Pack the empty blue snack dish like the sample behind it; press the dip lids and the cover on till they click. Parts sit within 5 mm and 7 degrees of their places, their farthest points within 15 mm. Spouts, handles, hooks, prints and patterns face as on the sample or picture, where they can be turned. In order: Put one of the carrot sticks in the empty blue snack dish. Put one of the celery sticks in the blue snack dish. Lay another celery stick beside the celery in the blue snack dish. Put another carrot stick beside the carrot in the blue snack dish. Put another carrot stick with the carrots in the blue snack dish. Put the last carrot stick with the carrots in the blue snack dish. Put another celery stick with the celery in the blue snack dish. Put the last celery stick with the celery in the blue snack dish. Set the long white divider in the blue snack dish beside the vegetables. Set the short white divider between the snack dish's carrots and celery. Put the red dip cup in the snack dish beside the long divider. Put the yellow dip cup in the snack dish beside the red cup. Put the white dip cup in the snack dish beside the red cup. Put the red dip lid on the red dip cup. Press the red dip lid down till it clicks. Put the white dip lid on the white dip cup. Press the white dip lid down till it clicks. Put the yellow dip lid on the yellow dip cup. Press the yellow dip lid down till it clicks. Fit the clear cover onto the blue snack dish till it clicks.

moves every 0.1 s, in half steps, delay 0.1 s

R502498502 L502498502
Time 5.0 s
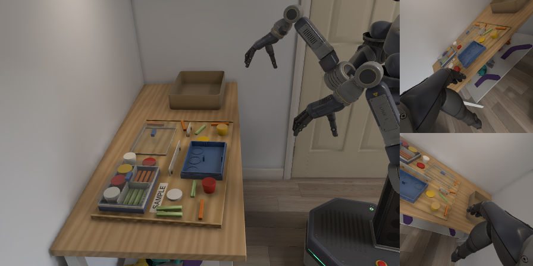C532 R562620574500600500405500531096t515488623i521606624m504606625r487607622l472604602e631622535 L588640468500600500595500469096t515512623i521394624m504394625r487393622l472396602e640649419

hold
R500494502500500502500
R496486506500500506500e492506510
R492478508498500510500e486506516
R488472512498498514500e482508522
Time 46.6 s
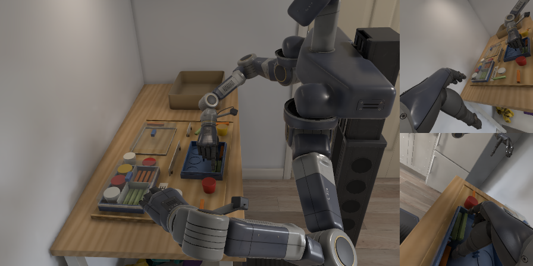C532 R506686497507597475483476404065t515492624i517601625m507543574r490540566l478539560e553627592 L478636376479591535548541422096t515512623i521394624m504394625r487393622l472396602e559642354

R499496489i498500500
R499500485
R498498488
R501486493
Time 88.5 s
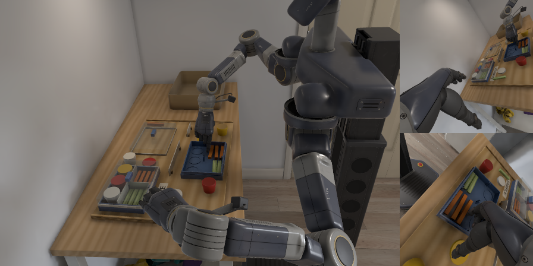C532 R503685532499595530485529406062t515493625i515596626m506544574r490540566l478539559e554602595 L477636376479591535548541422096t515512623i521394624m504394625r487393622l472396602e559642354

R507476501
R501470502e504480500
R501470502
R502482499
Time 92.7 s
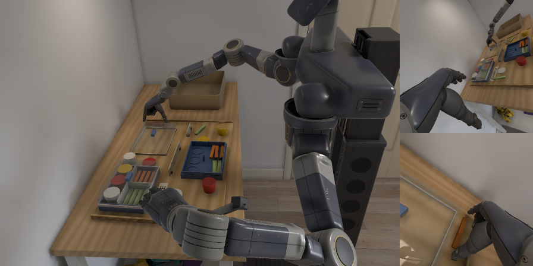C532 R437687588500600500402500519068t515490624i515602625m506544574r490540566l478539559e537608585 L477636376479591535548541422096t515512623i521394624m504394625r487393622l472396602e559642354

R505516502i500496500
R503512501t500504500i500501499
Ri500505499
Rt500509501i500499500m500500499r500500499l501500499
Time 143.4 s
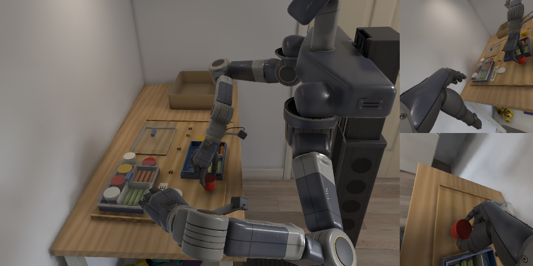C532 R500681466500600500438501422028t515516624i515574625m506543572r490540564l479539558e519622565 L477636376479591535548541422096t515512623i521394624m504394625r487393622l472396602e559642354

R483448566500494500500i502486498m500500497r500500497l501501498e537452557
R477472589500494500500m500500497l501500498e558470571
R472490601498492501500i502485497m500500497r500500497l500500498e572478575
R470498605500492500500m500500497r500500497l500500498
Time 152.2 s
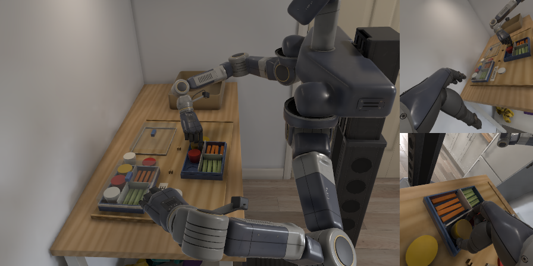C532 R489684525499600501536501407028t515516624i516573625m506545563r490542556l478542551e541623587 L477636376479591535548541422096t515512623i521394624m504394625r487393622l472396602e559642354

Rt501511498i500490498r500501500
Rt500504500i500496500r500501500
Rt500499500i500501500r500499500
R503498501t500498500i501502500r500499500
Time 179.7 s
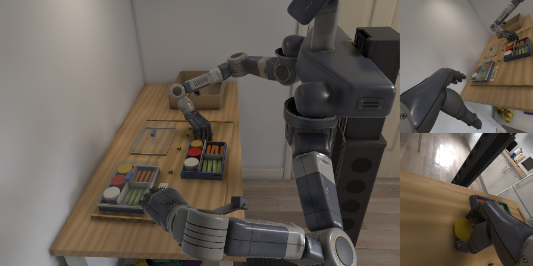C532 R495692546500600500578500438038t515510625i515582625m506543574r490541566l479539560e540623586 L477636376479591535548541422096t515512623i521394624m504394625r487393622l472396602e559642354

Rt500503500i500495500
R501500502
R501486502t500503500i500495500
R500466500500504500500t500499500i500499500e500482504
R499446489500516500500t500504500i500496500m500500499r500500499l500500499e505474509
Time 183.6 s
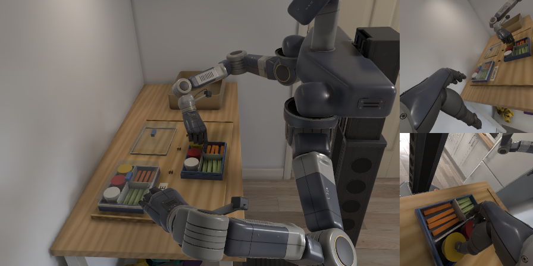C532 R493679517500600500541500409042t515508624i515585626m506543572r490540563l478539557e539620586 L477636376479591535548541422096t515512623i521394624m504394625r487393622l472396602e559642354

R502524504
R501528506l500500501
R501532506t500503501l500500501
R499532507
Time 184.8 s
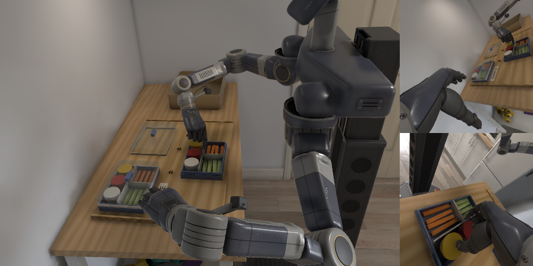C532 R493676517500600500541500409038t514511625i515585626m506543574r490540565l479539559e539618586 L477636376479591535548541422096t515512623i521394624m504394625r487393622l472396602e559642354

hold
hold
hold
R491498509500508500500t501507500i500493500
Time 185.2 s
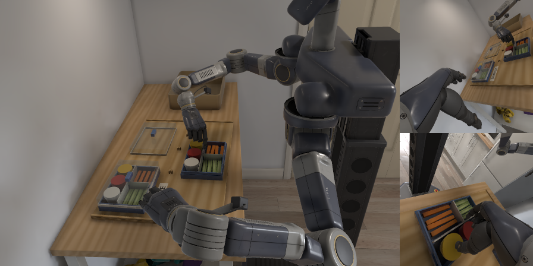C532 R493676517501600500541500409040t515509625i515585626m506543574r490540566l479539560e539618586 L477636376479591535548541422096t515512623i521394624m504394625r487393622l472396602e559641354

R477498517500520500500t501511500i500489500
R467500524500528500500t500511500i499489500
R464500526500534500500t500510500i500489500e511496508
R466500525501536502500t500508500i500494500e515494510
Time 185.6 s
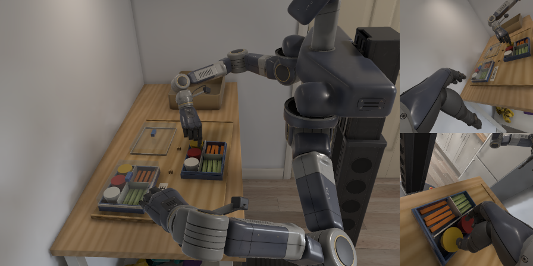C532 R488676520501600500529500404027t515518625i515576626m506543574r490540566l479539560e540619587 L477636376479591535548541422096t515512623i521394624m504394625r487393622l472396602e559642354

R468500524501536502500t500503500i500495500e514500509
R471498522500536500500t500500499e514498509
R471498522500536500500t500505499i500493499m500500499r500500499l500500499e514496509
R473500521501536502500t500502500i500499500m500501500r500500499l501500500e514496509
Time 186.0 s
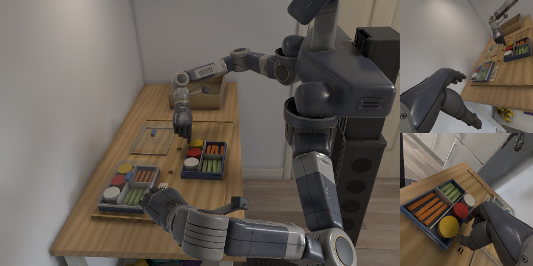C532 R481676525501600500501500400018t515524625i515569626m506543574r490540566l479539560e543618589 L477636376479591535548541422096t515512623i521394624m504394625r487393622l472396602e559642354

R472500519501536502500r500500499e514494509
R474498519498538501500m500500501r500500501e510496506
R475498518498536501500i500501500e510494506
R476500519500536500500
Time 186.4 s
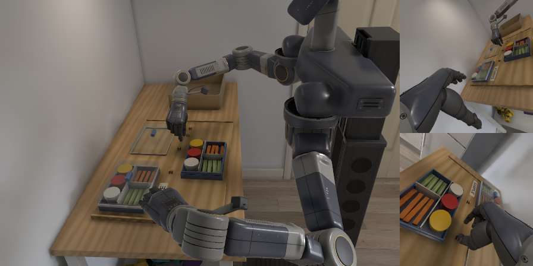C532 R474676530501600500473500404015t515526625i515568626m506544574r490540566l479539559e546617590 L477636376479591535548541422096t515512623i521394624m504394625r487393622l472396602e559641354

R476500519501536502500
R475498518501536502500
R475498518500536500500
R475498518500536500500e498480501
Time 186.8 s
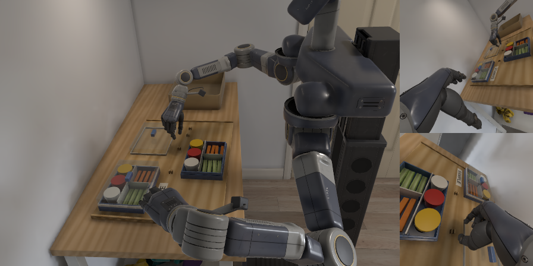C532 R468676534500600500447500415015t515525625i515568626m507543575r490540566l479539560e548615592 L477636376479591535548541422096t515512623i521394624m504394625r487393622l472396602e559641354

R475500518501536502500e498476501
R475500518501536502500e492474498
R477498517500536500500e492472498
R475498518500536500500e491472496
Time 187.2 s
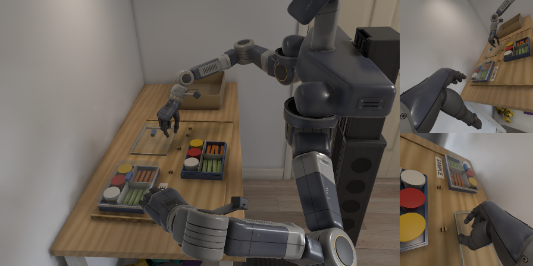C532 R462676538500600500426500433015t515525625i515568626m507543575r490540566l479539560e547610592 L477636376479591535548541422096t515512623i521394624m504394625r487393622l472396602e559642354

R475498518500536500500e484470491
R475498520501536502500e483466489
R475500520501538502500e482468487
R472498519498538501500e478472484
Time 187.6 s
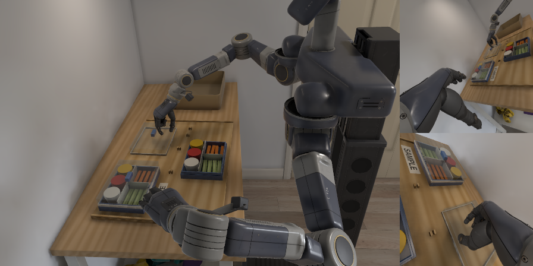C532 R456676542500600500410500456015t515525625i515568626m507543575r490540566l479539560e544603590 L477636376479591535548541422096t515512623i521394624m504394625r487393622l472396602e559642354

R470498520498536501500e474472480
R470498520500536500500e473474478
R469500523500538500500
R466500525501538502500
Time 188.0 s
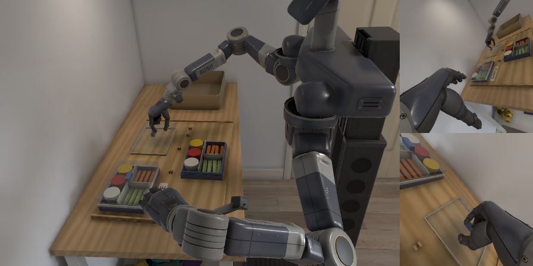C532 R449676546500600499401500483015t515525625i515568626m507543575r490540566l479539560e539596586 L477636376479591535548541422096t515512623i521394624m504394625r487393622l472396602e559641354

R466500525501536502500
R472506519500530500500
R482514514500522500500
R493510508500512500500
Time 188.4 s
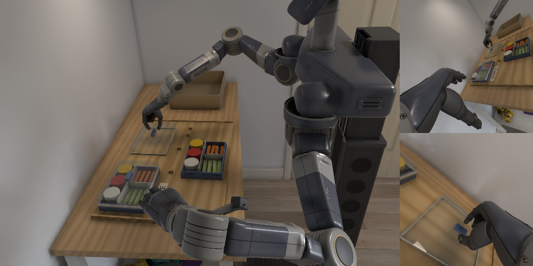C532 R441676551500600500400500510015t515525625i515568626m507543575r490540566l479539560e533596582 L477636376479591535548541422096t515512623i521394624m504394625r487393622l472396602e559642354

hold
hold
hold
hold
hold
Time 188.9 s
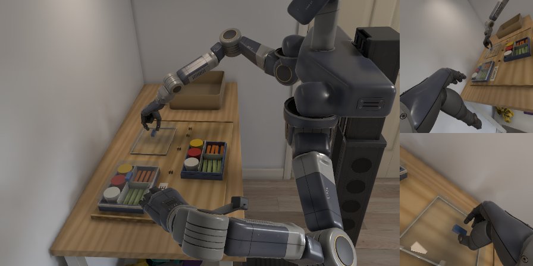C532 R440678552500600500401500515015t515525625i515568626m507543575r490540566l479539560e532596581 L477636376479591535548541422096t515512623i521394624m504394625r487393622l472396602e559642354

R502500499e503520505
Re510546515
Re514562518
Re511564512 Le497498499
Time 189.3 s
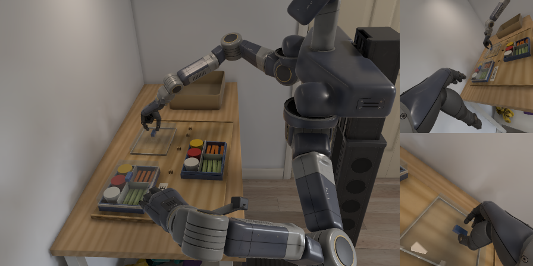C532 R440678552500600500401500515015t515525625i515568626m507543575r490540566l479539560e533601582 L477636376479591535548541422096t515512623i521394624m504394625r487393622l472396602e559642354

Re514564509
Re511564503
Rt500504500i500496500e511564499
R504510500t500506500i500494500
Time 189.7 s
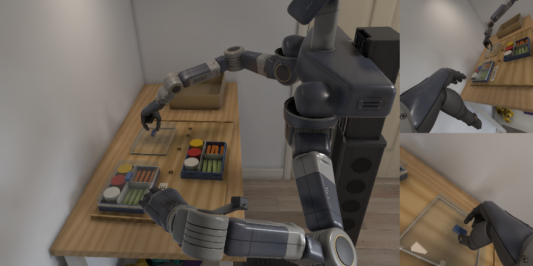C532 R440678552500600500401500515015t515526625i515568626m507543575r490540566l479539560e536615584 L477636376479591535548541422096t515512623i521394624m504394625r487393622l472396602e559641354

R506518499i500494500
R506520499t500505500i501494500
R504516500t500505500i501494500
R503510501t500505500i501494500
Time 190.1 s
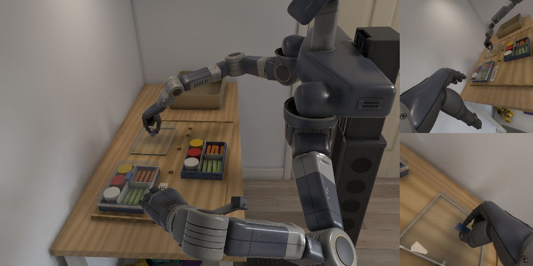C532 R441682551500600500401500515006t515532625i516562626m507543575r490540566l479539560e537621584 L477636376479591535548541422096t515512623i521394624m504394625r487393622l472396602e559641354

Rt500502499i500496499
Rt501508497i501491497m500500498r500500498l500500499
Rt501514495i502486494m500500497r500500497l500500497
Rt502517495i503484494
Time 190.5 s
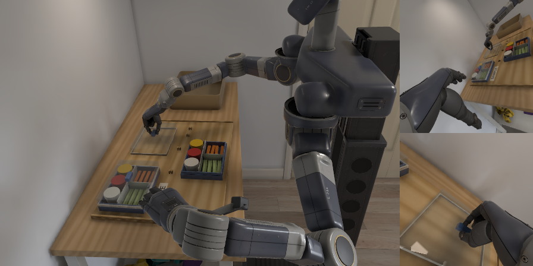C532 R441682551500600500401500515004t515533624i516559626m507543574r490540566l479539559e537622584 L477636376479591535548541422096t515512623i521394624m504394625r487393622l472396602e559641354

R502498499t502517494m500500497r500500497l501500497
R503486501m500500497r500500497l501501497
R502472499m500500497
R511450494t501516495i502484494m500500497r500500497l500500498
R526432484m500500497r500500497l500500498
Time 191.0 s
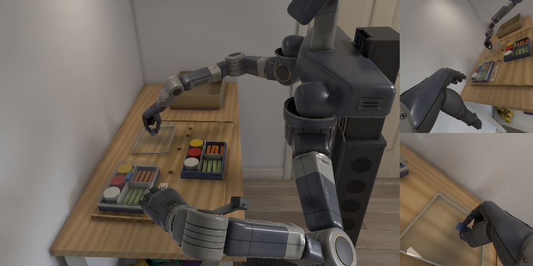C532 R441680551500600500401500515003t515534624i517559626m507544570r490540561l479540555e537621584 L477636377479591535548541422096t515512623i521394624m504394625r487393622l472396602e559641354

R547440466
R567460451m500500497r500501497l500501498e516480514
R576480444e519484515
R578494443m500500497e514496509
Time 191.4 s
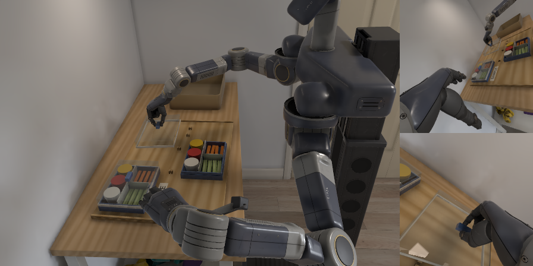C532 R450668544499600500401500515003t515534624i517559626m507544566r490540558l479540553e541616588 L477636376479591535548541422096t515512623i521394624m504394625r487393622l472396602e559641354

R579500440e510502506
R581500439t503516495m500501498r499501499l500501499e503500501
R581500439e495502496
R580500442e493504495
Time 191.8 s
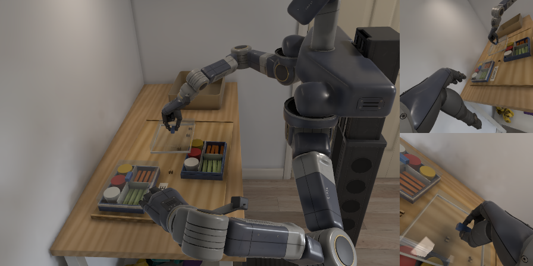C532 R468668531499600500401499515003t515534624i517559626m507544564r490541557l479541552e544615589 L477636376479591535548541422096t515512623i521394624m504394625r487393622l472396602e559641354

R579498440r500502499e483502489
R579498440
R575500444
R569500450
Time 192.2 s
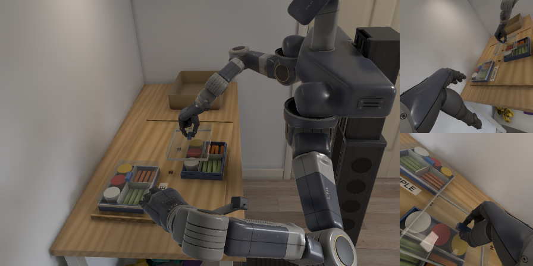C532 R485668517499600500401499515003t516534624i517559626m507545563r490543556l478541551e541616587 L477636376479591535548541422096t515512623i521394624m504394625r487393622l472396602e559642354

R552498461e469502476
R534498475
R519500490
R508500498
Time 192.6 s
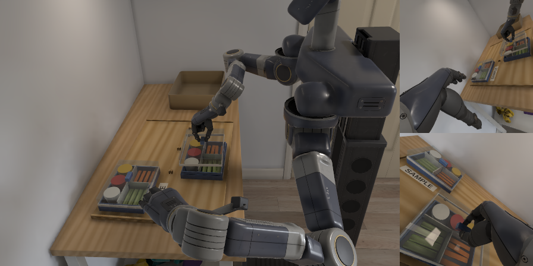C532 R496668508499600500401499515003t516534624i517559626m507545563r490543556l478541551e534618583 L477636376479591535548541422096t515512623i521394624m504394625r487393622l472396602e559641354

hold
hold
R501508502503504501500
R500520500504506503500
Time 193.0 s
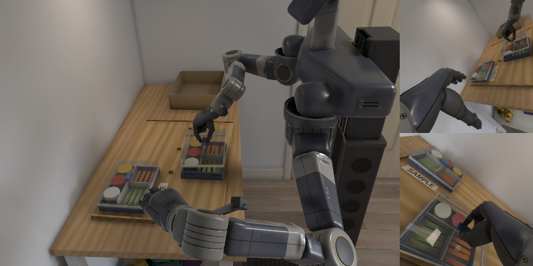C532 R497668508500600500401500515003t516534624i517559626m507545563r490543556l478541551e534618582 L477636376479591535548541422096t515512623i521394624m504394625r487393622l472396602e559641354

R502524499502504504500
R503522501
R503512501
hold
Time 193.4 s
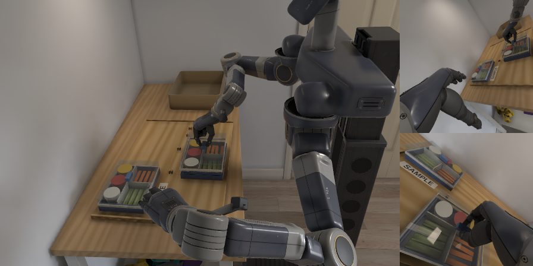C532 R497673508498600502402498518003t516534624i517559626m507545563r490543556l478541551e533621580 L477636376479591535548541422096t515512623i521394624m504394625r487393622l472396602e559641354

hold
R504500503500502500500
hold
R503504501
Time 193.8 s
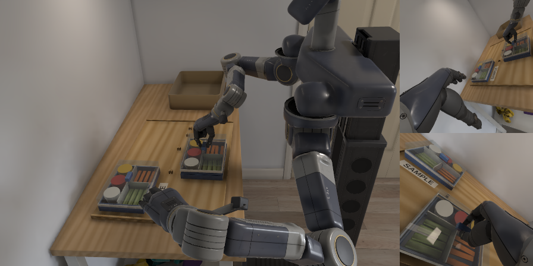C532 R497674508498600502402498519003t516534624i517559626m507545563r490543556l478541551e533621580 L477636376479591535548541422096t515512623i521394624m504394625r487393622l472396602e559641354

R503510501
R503512501e499502498
R501510502e499500498
Re500498500
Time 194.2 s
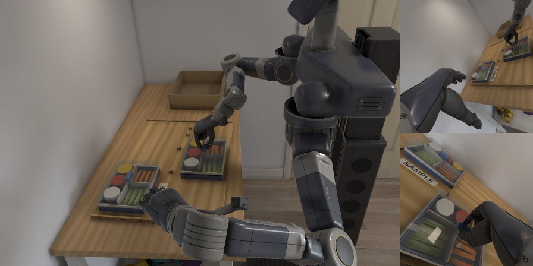C532 R497676508498600502402498519003t516534624i517559626m507545563r490543556l478541551e533622580 L477636376479591535548541422096t515512623i521394624m504394625r487393622l472396602e559641354

R503500501
hold
hold
R503506501t504516495
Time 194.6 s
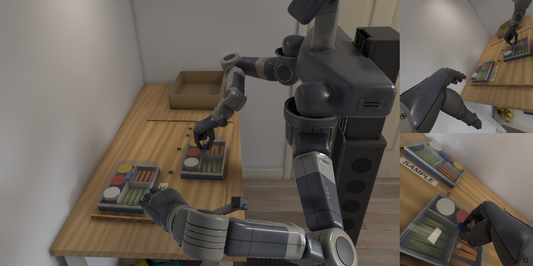C532 R497676508498600502402498519003t516534624i517559626m507545563r490543556l478541551e533622580 L477636376479591535548541422096t515512623i521394624m504394625r487393622l472396602e559641354

R503512501
R503518501
R504526503
R502530504501500497500t501515495
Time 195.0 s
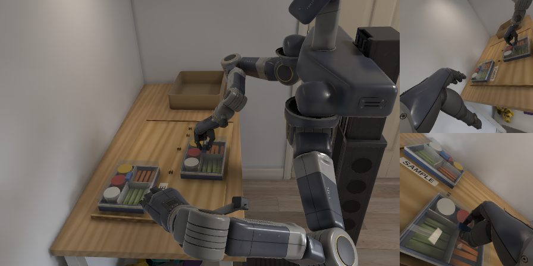C532 R497677508497600501402497519003t515534624i517559626m507545563r490543556l478541551e533623580 L478636376479591535548541422096t515512623i521394624m504394625r487393622l472396602e559641354

R501534502
R501536502
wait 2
R502528504t501508498i501492497
R502518504t500501500i500500501
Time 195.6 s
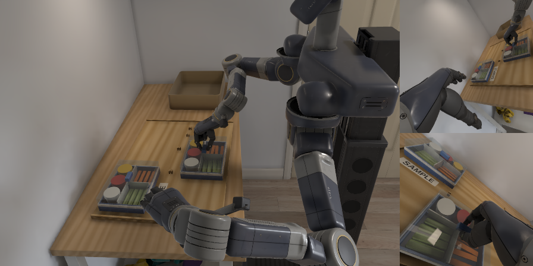C532 R497677507497600501402497519003t515534624i516559625m507545563r490543556l478541551e533623580 L478636376479591535548541422096t515512623i521394624m504394625r487393622l472396602e559641354

R504510503t500498500i500502500
R504500503t500497500i500503500
R504490503t500496500i499505500e496488500
R504476503t500492500i499510500m500500502r500499502l500499501
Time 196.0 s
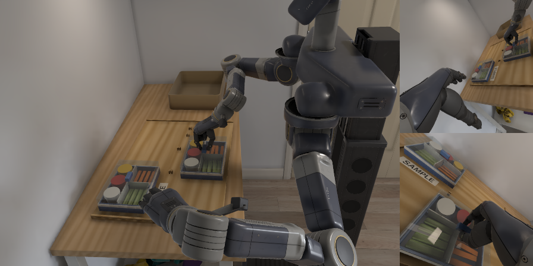C532 R497677508499600502402498519006t515531624i516561625m507545563r490543556l478541551e533623580 L477636376479591535548541422096t515512623i521394624m504394625r487393622l472396602e559641354

R504454500t500484500i499516500m500497504r500497503l501497503
R503438501t500478501i499522500m500499507r500499505l501498505
R503426501t501480501i500520500m500500506r500499503e492466498
R503422501t500487500m500501506r500501505e491460500
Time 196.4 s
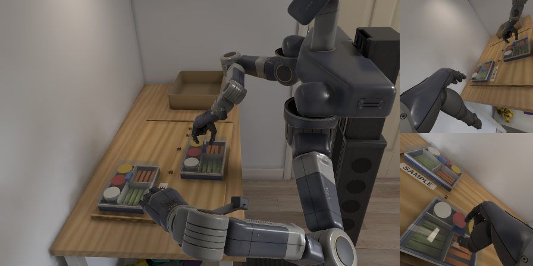C532 R497668508499600502402498519028t515517624i515577626m507542567r490541559l479539554e532619580 L477636376479591535548541422096t515512623i521394624m504394625r487393622l472396602e559641354

R501438502m499500505r500499505l500501503e494466501
R501458502r500499505l500500503
R503478501
hold
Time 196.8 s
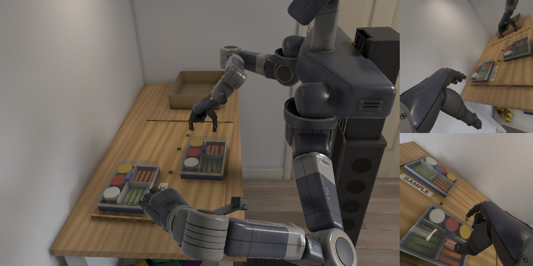C532 R497654508499600502402498519047t515504624i515589626m506543574r490540565l479540558e530612580 L477636376479591535548541422096t515512623i521394624m504394625r487393622l472396602e559642354

Rl500500501
hold
hold
hold
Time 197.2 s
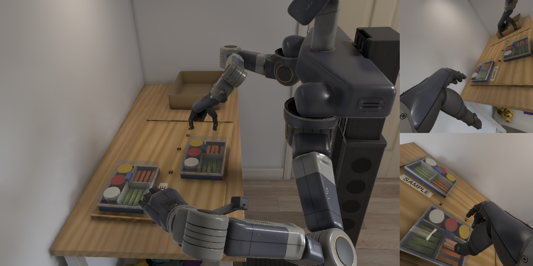C532 R497653508499600502402498519047t515504624i515589626m506543574r490540566l478539559e530611580 L477636376479591535548541422096t515512623i521394624m504394625r487393622l472396602e559642354

hold
hold
hold
hold
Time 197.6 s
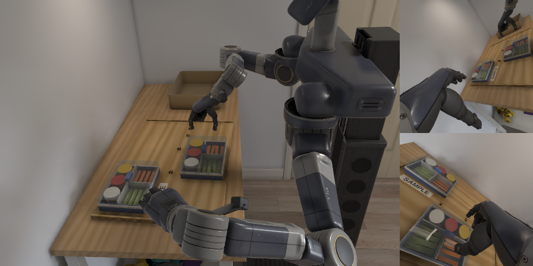C532 R497653508499600502402498519047t515504624i515589626m506543574r490540566l478539559e530611580 L477636376479591535548541422096t515512623i521394624m504394625r487393622l472396602e559642354

done
